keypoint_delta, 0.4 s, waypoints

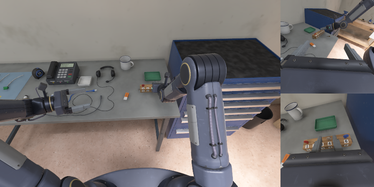R 116 625 614, -9 51 86, 99 11 4, 33. L -255 490 392, 88 20 42, 45 -14 -88, 110. Camera 709, 0 76 65, 100 0 0

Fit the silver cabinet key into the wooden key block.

R500420496479555455533557452 L500500500500500500500500500
